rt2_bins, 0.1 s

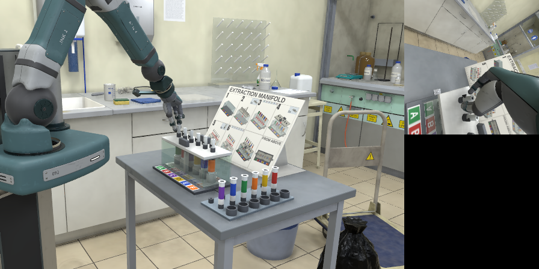R 164 518 155, 22 2 -97, -9 100 1, 11, tips 15 28 124, 15 66 125, 7 43 71. Base. Camera 827 -632 464, -43 87 -25, 89 45 3

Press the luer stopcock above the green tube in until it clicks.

0 126 127 128 129 125 133 226 128 128 128 128 128 128 128 128 128 128 128 128
